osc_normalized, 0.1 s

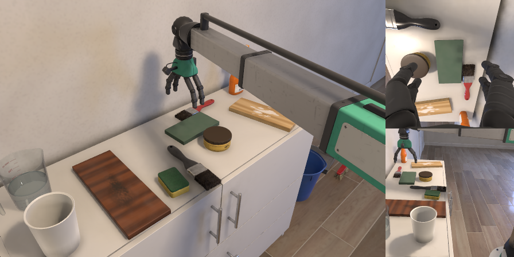R 543 -826 164, 0 0 -100, 73 -68 0, 125, tips 18 -71 146, 18 70 147, -18 70 147, -18 -70 147. Camera 471 187 708, 3 -83 -56, -100 -4 0

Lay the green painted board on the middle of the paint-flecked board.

[0.000, 0.000, -0.020, 0.000, 0.000, 0.000, -0.99, 0.000, 0.000, 0.000, 0.000, 0.000, 0.000, 0.000, 0.000, 0.000, 0.000, 0.000, 0.000]
